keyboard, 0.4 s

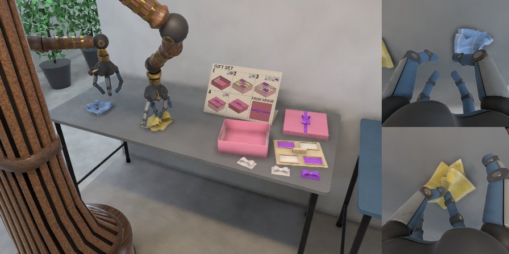R -200 796 1458, 0 100 0, -86 0 52, 0, tips 0 -13 181, 115 0 177, 0 5 182, -115 0 177. L -486 720 1619, 0 100 0, -97 0 -23, 54, tips 0 37 179, 37 0 179, 0 -37 179, -36 0 178. Base. Camera 858, -1 52 86, 100 3 0

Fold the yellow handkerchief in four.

R> d2 f41 s1 thumb 0 -2 0 middle 0 2 2 ring -1 0 0 L> x1
